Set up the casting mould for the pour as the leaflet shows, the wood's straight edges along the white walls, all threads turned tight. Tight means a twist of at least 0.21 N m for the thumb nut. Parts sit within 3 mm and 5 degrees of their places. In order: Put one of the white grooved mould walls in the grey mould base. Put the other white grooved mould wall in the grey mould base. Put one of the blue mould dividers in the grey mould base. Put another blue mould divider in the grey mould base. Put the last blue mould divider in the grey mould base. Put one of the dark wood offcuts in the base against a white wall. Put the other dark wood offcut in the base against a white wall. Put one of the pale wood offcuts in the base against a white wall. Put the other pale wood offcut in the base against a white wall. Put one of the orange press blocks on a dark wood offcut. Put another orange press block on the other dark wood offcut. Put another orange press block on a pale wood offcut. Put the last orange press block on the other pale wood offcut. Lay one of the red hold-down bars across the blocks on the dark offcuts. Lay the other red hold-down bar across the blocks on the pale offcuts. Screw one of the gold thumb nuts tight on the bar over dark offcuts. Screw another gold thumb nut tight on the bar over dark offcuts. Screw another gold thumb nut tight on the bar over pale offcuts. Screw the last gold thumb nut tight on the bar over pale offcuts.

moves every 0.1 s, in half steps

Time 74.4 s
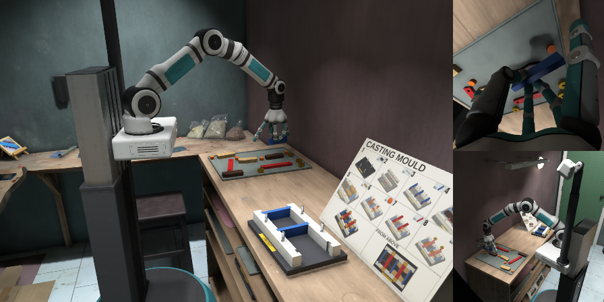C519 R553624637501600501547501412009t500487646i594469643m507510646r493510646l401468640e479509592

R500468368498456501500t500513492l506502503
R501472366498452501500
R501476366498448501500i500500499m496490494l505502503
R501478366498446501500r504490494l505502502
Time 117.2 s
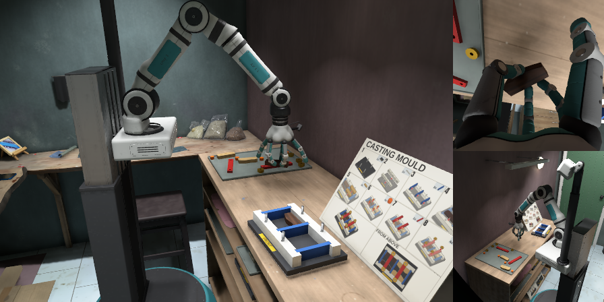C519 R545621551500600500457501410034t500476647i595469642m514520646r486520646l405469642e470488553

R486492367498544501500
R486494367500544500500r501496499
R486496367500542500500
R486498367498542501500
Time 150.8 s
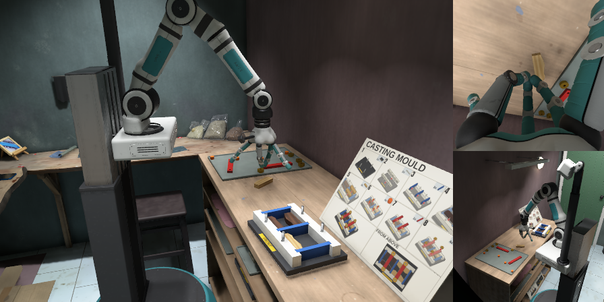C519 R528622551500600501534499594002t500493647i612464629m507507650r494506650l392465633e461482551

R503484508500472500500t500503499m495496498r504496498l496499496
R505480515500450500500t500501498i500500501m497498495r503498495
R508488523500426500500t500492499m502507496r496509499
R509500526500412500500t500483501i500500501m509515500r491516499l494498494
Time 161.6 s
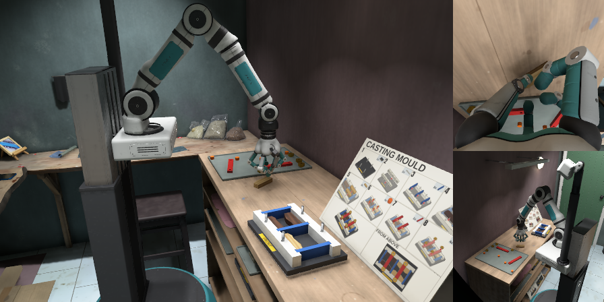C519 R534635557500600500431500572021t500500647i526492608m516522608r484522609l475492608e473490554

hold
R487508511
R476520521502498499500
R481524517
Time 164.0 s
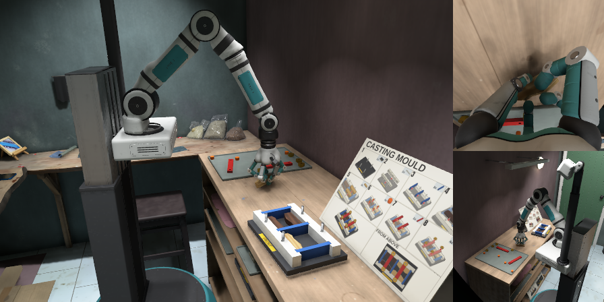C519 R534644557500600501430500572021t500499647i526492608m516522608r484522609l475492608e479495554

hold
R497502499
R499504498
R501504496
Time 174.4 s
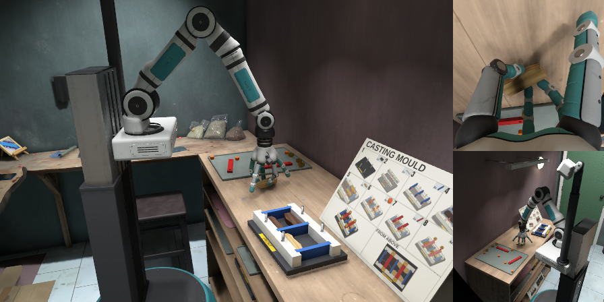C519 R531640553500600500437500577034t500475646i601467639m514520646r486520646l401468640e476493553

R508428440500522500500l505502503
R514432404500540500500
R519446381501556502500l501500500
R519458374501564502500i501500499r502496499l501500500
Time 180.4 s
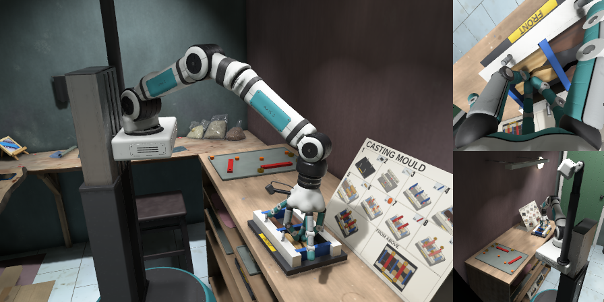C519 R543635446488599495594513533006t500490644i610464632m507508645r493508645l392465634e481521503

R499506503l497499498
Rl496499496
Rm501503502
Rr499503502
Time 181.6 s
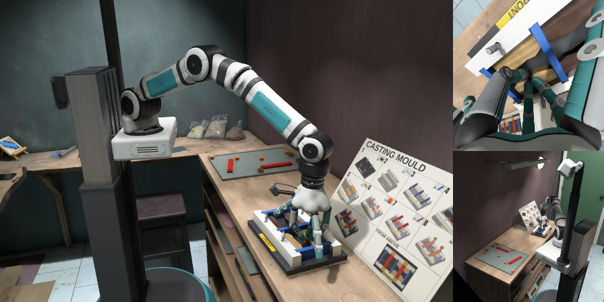C519 R549635448496600499594504533010t500486647i613463629m507510646r492510646l387463629e481522503

R513502506504500488500r498505503
R508502506
R501502504501500497500m502505502r498505502
Rm502505502r497505502
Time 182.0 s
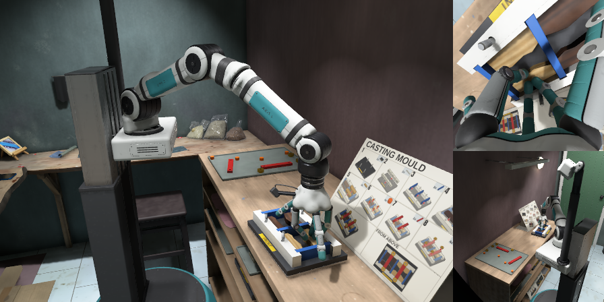C519 R550635448500600500594500533012t500486647i613463629m508511647r492511647l387463629e481522503

hold
hold
R499494503
R499488503500502500500
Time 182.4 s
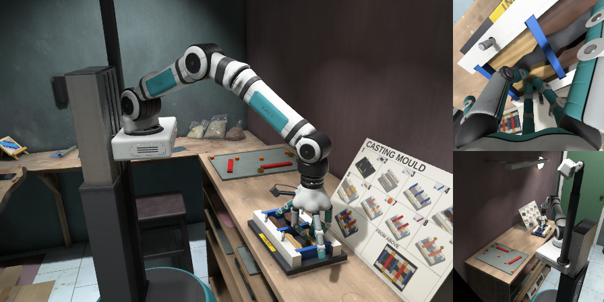C519 R550634448500600500594500533015t500486647i613463629m509513647r491513648l387463629e480521503

R489490500500516500500
R475496496500530500500m501502501
R469496492500536500500m500498500r501498499
R469496492500536500500m499496498r502496498
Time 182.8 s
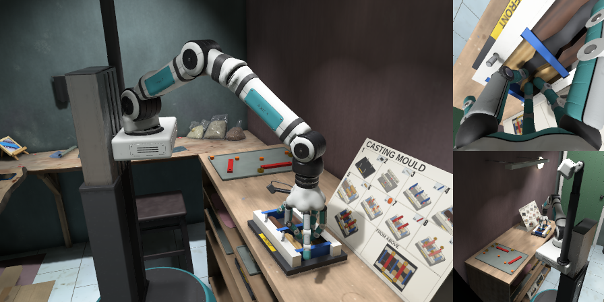C519 R546634447500600500599500511017t500486647i613463629m510515648r490514648l387463629e478518503

R472498493500536500500
R475500494500534500500
R483504495500520500500
R491510499500506500500m499499500
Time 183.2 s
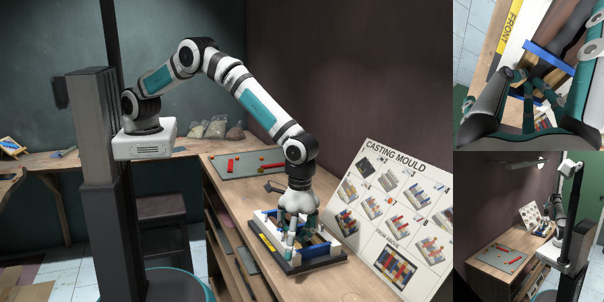C519 R542635446500600500600500492013t500486647i613463629m509512647r491512647l387463629e476517502

R496508501
R499504503
Rt500499500
hold
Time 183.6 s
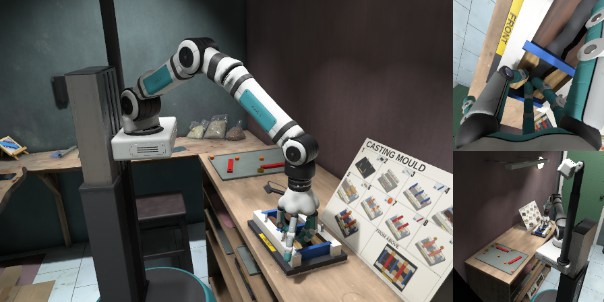C519 R542635446500600500600500491012t500487646i613463629m508511647r492512647l387463629e476517501

hold
R500502500t500498501
R499502498
R499502496
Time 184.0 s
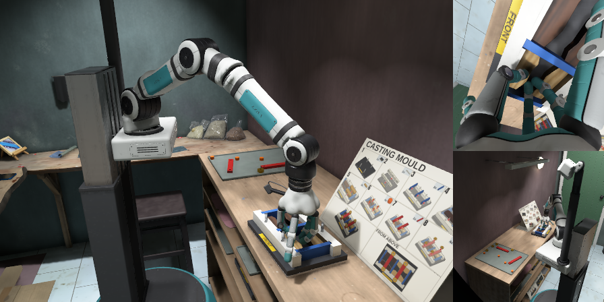C519 R542635446500600500600500492012t500487646i613463629m508511647r492512647l387463629e477517501

R497502497
R497502497
hold
Rt500498502
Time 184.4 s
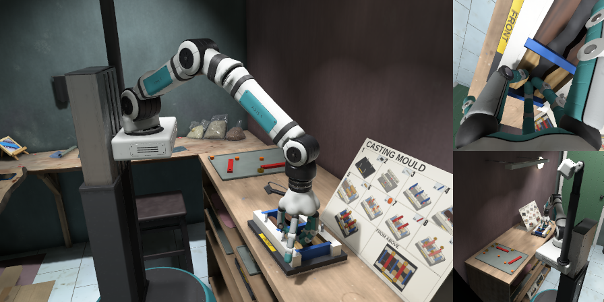C519 R542635445500600500600500492012t500487646i613463629m508511647r492512647l387463629e477518501

hold
R497498503t500497502
R497474510r500498500
R497448527t500496502m501501500r499499500
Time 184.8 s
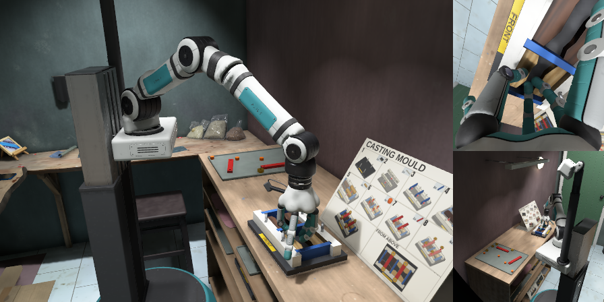C519 R542632446500600500600500492013t500484648i613463629m508511647r492511647l387463629e476516502

R495446570499502498500t500495500m503504500r497503500
R492462613500506500500t500493499m505507500r495507500
R492476632500514500500
R491486635500522500500r497505500
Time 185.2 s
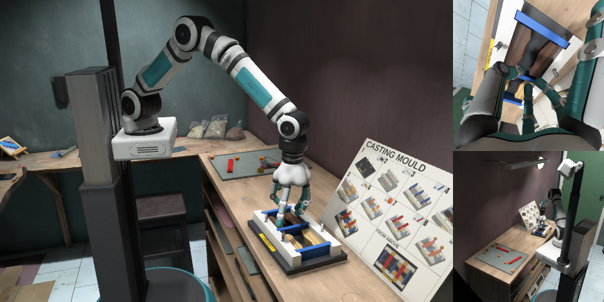C519 R541625470501600499599499484027t500478647i613463629m512517647r487517647l387463629e473502514

R490492633502526499500
R490492633502530499500m501501500
R490494633503534501500
R491498635503534501500
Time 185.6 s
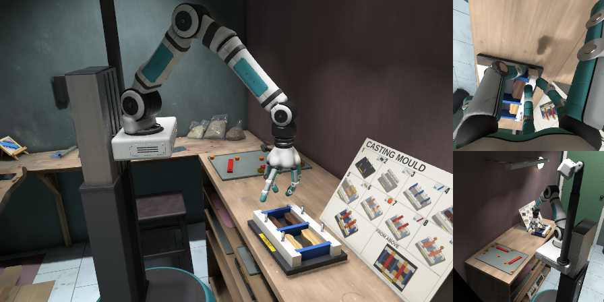C519 R539624500500600499592499461030t500477647i613463629m513518647r486518647l387463629e470492528

R492500632502536499500
R492500632502538499500
R492500632502540499500
R492502632502540499500
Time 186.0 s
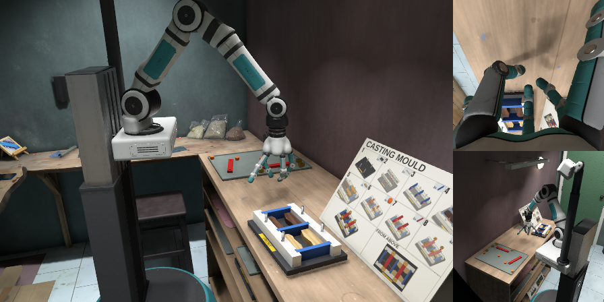C519 R538624526501600499579499439030t500477647i613463629m513518647r486518647l387463629e469488541

R492502632503540501500
R490504633503540501500
R492506632502540499500
R491506630502540499500
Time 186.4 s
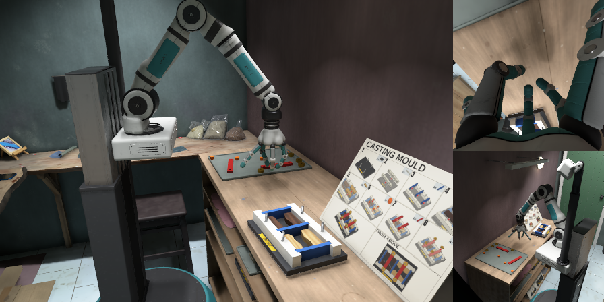C519 R537625555500600499557499418030t500477647i613463629m513518647r486518647l387463629e468487554

R491508630502540499500
R492510632504538499500
R492512632504536499500
R493512630502536499500
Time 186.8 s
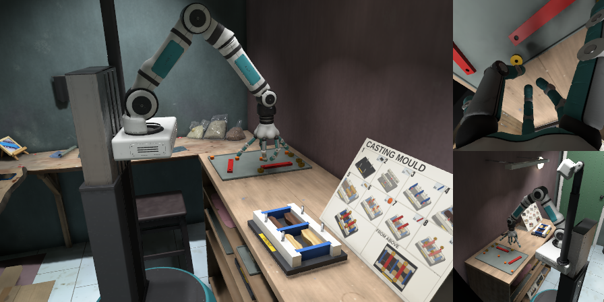C519 R536628588501600499527499404030t500477647i613463629m514518647r486518647l387463629e469489567

R493514630503534501500
R493518630503532501500
R492524626502528499500
R492528615502524499500
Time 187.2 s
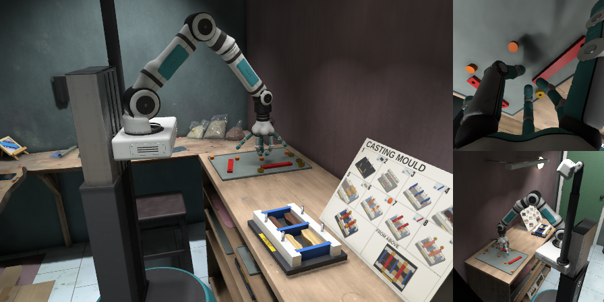C519 R534633617500600499504499400030t500477647i613463629m514518647r486518647l387463629e472496581

R495534587502516499500
R496536554
R498522524504502499500
hold
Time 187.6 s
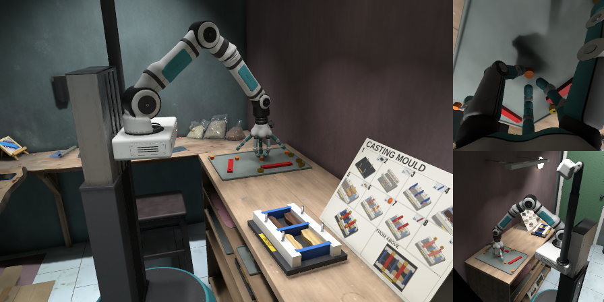C519 R534639628500600500498500400030t500477647i613463629m514518647r486518647l387463629e474503589

hold
R499504496
R501508496
R501512496
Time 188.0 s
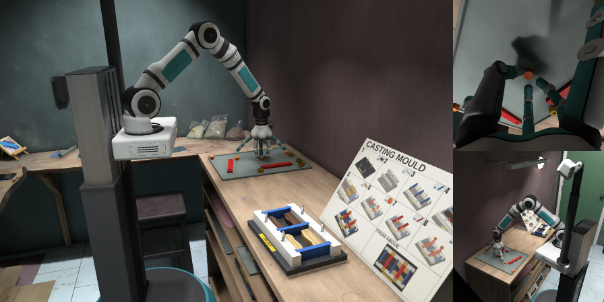C519 R535640627500600500499500400030t500477647i613463629m514518647r486518647l387463629e475503589

R499512496
R497512499
R497512499
R499508498
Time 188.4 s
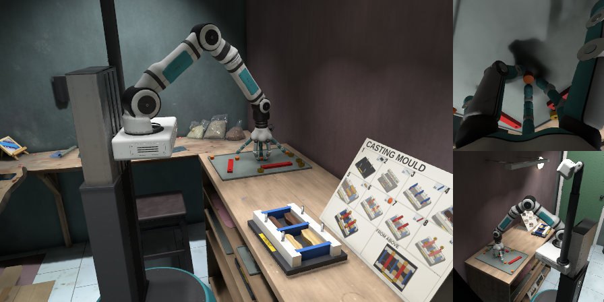C519 R534644627500600500499500400030t500477647i613463629m514518647r486518647l387463629e476505590

hold
hold
Rt500502500m499499500r501499500
Rt500506500m497496500r503496500
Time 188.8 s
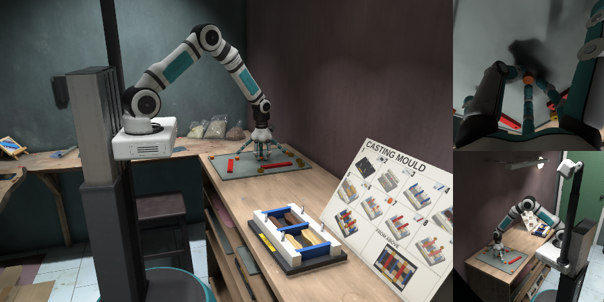C519 R535644627501600500499500400030t500478647i613463629m513518647r487518647l387463629e476505590

hold
Rt500506500m497496500r503496500
Rt500506500m497496500r503496500
Rt500506500m497496500r503496500
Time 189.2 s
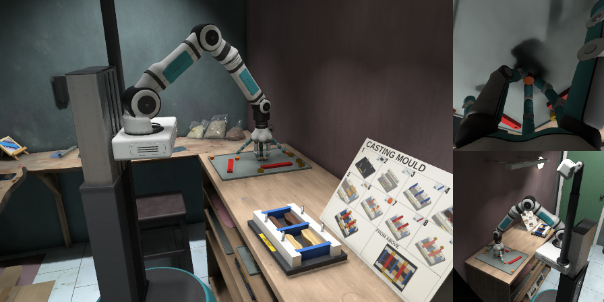C519 R535644627501600500499500400018t500485648i613463629m510514647r490514647l387463629e476505590

Rt500502499m499499499r501499499
Rt500503497i498501502m498498498r502498498l502501502
Ri496501504l504501504
Ri495502504
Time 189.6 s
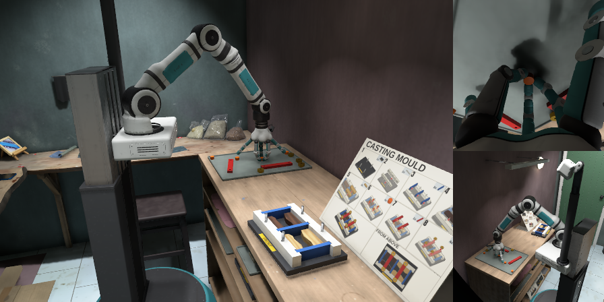C519 R535644627500600500499500400017t500485647i610464631m510514647r490514647l389464631e476505590

Rl505502504
Rt500503499l502501502
Ri498500501l502501501
R498492494m499498499l502501501
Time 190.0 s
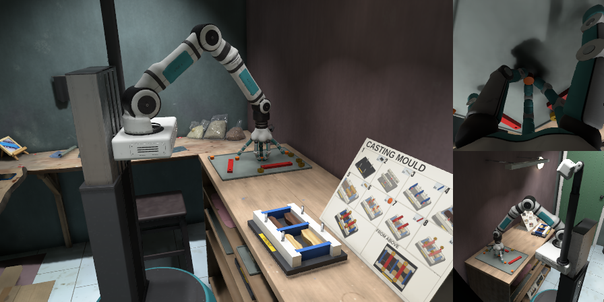C519 R535644627500600500499500400017t500485647i606465634m510514647r490514647l393465634e476505590

R498468484
R501444466
R504438428
R507444394
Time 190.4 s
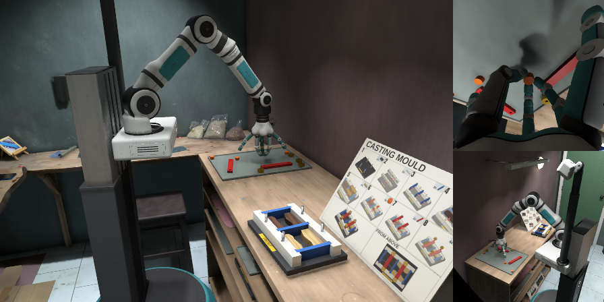C519 R535633616501600500499500400017t500485647i606465635m510514647r490514647l395466635e473498584

R508456374
R509466370498498501500
R510474367
R510476367
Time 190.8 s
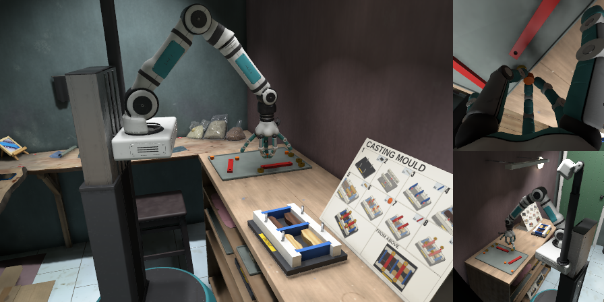C519 R537626587501600501499501400017t500485647i606465635m510514647r490514647l395466635e470490569

R509480365
R509484365
R509488365498498501500
R509488365
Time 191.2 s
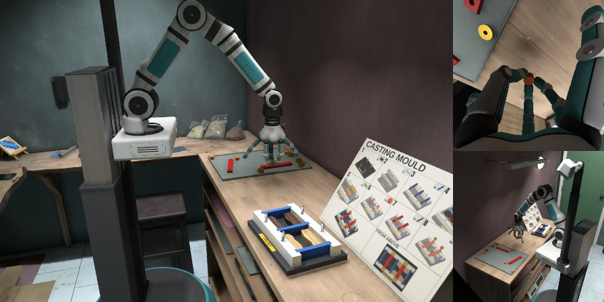C519 R539623558500600501500501400017t500485647i606465635m510514647r490514647l395466635e468487556

R509490365
R509492365
R509494365498498501500
R509496365
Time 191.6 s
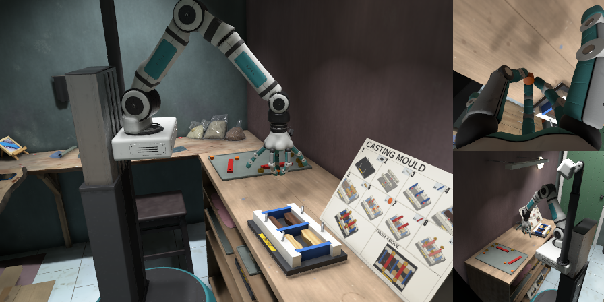C519 R541621528500600501501501400017t500485647i606465635m510514647r490514647l395466635e469487543

R510500367
R510502367
R509504365499498498500
R510506367
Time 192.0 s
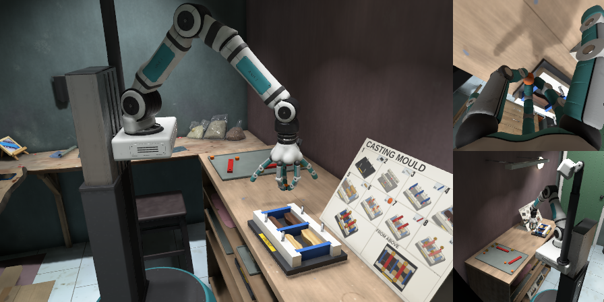C519 R542622502500600501502501400017t500485647i606465635m510514647r490514647l395466635e471492530

R509512371
R508518380
R504528409
R503532444
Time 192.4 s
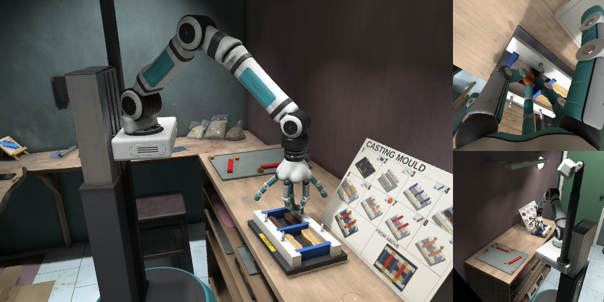C519 R544627477500600501502501400017t500485647i606465635m510514647r490514647l395466635e475501518

R502522476
hold
hold
Rm498498499r501497499
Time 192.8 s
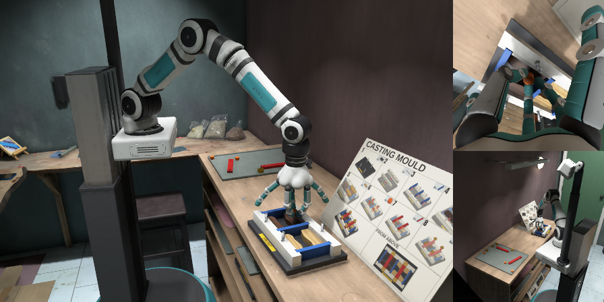C519 R544630474500600501502501400017t500485647i606465635m510514647r490514647l395466635e476504515

R498498501498500501500
hold
R499498503
R499500504
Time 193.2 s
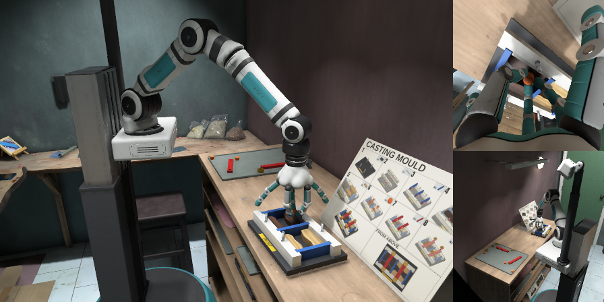C519 R544630474500600500502500400017t500485647i606465635m510514647r489514647l395466635e476504516

R499506504
R499514503
R498518501
R496518501
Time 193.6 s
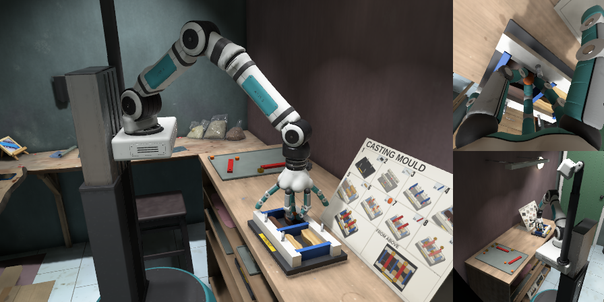C519 R544633474500600500502500400017t500485647i606465635m510514647r489514647l395466635e477505515

R496514501
hold
hold
hold
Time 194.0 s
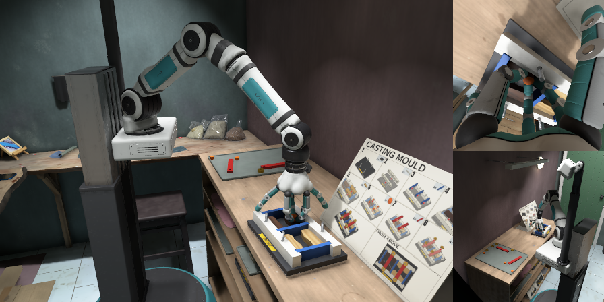C519 R544635474500600500502500400017t500485647i606465635m510514647r489514647l395466635e478506515

hold
hold
hold
R499498503
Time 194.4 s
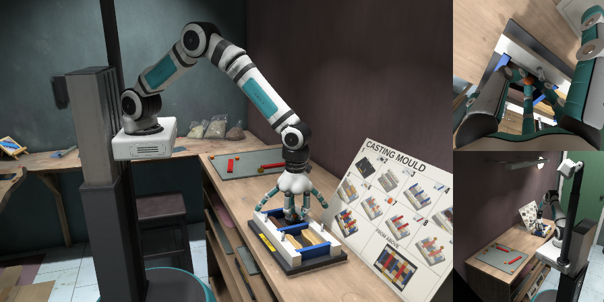C519 R544635474500600500502500400017t500485647i606465635m510514647r489514647l395466635e478506515

hold
hold
hold
Rt500501499m499499499r501499499
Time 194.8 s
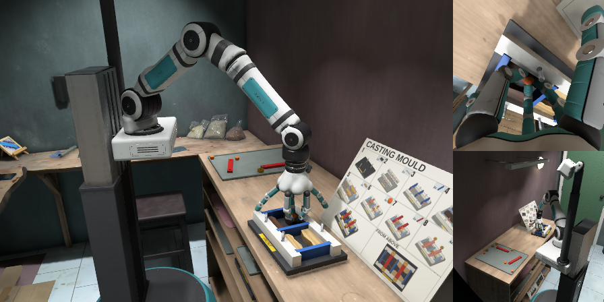C519 R544635474500600500502500400017t500485647i606465635m510514647r489514647l395466635e478506515

Rt500501500m500499500r501500500
Rt500499500m500501500r500501500
Rm501501500r499501500
Rt500499500m501501500r499501500
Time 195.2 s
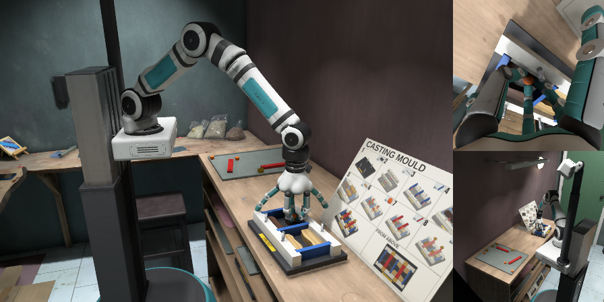C519 R544635474500600500502500400020t500483647i606465635m510515647r489515647l395466635e478506515

Rt500498500m501502500r499501500
Rt500498500m502503500r499502500
Rr499501500
hold
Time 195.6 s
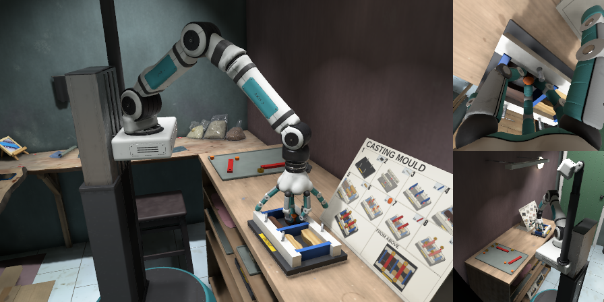C519 R544635474500600500502500400024t500481647i606465635m511517647r488516647l395466635e478506515

hold
Rm502501501
hold
R499480503
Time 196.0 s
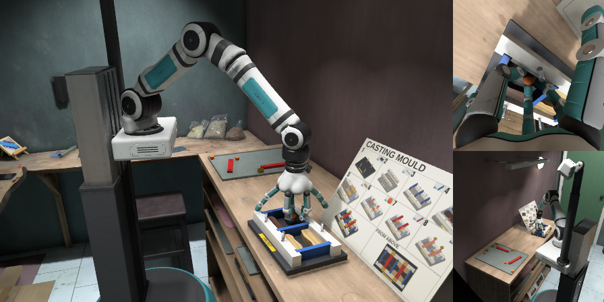C519 R544635474500600500502500400024t500481647i606465635m511518647r488516647l395466635e478506515

R497448503
R489436529t500496500i502500499m502502500r499502500l498499499
R476448576t500495499i504499497r498503499l496498497
R468464613500496500500i505499496m501501499l495498496
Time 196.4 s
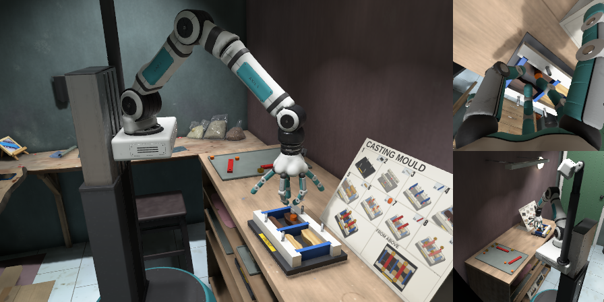C519 R541623486500600500502500400030t500478647i608465633m514519647r487518647l392465633e473497521

R467478627500492500500i504499496r499501500l496499496
R465488627500488500500i504499497l497499497
R465494627501486502500l498499498
R465496627503486501500l498499499
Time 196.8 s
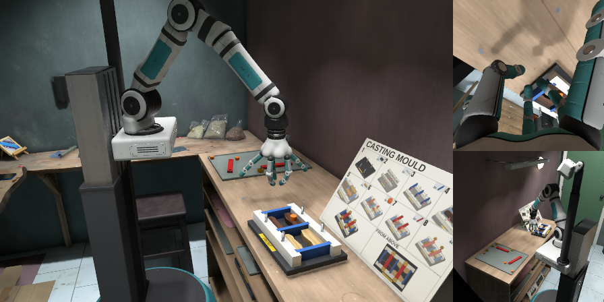C519 R535621510500600499510499401031t500477646i613463629m514519647r486519647l388464630e466487535

R465500627503486501500
R464500625500484500500m500499500
R464502625500482500500
R464504625503482501500
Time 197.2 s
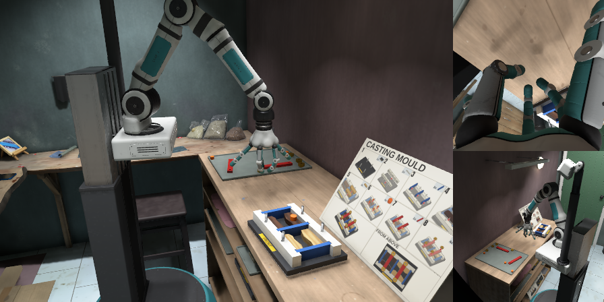C519 R527621542500600498524498403031t500477646i613463629m514519647r486518647l387463629e461482547

R466506625503482501500
R467506627502482499500
R465508627503482501500
R464508625503482501500
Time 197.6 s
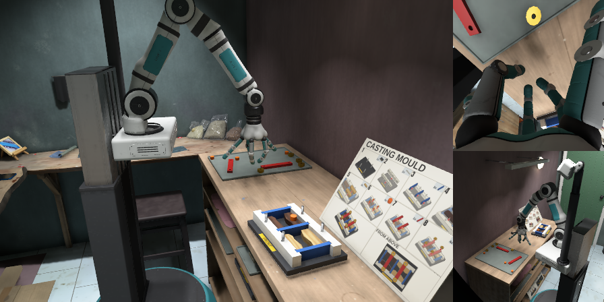C519 R521623567500600499536499407031t500477646i613463629m514518646r486518647l387463629e458481558

R466510625502482499500
R466512625502482499500
R466516625503484501500
R468518624503484501500
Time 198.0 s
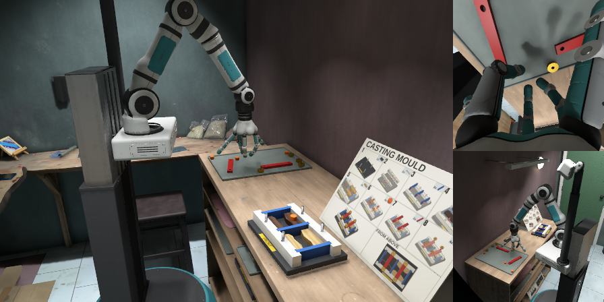C519 R513627598500600498549498413031t500477646i613463629m514518646r486518647l387463629e457482570

R468520624504486501500
R467526622504486501500
R469532615503488501500
R475538596502490499500
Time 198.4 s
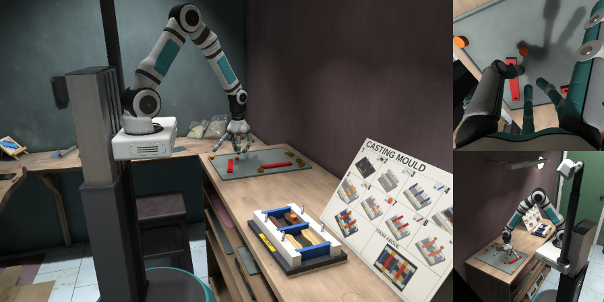C519 R507633624500600499557499418031t500477646i613463629m514518646r486518647l387463629e459488584

R483544566502494499500
R491534533
R496516512
R498502501
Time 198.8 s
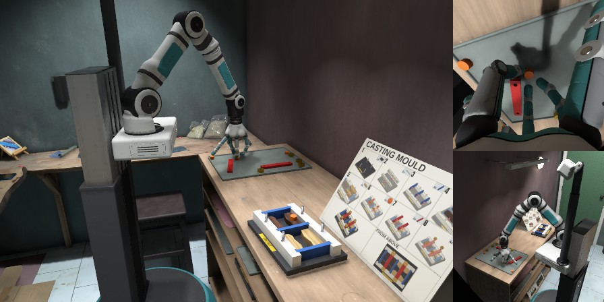C519 R505639631500600499559499419031t500477646i613463629m514518646r486518647l387463629e461493592

hold
hold
hold
hold
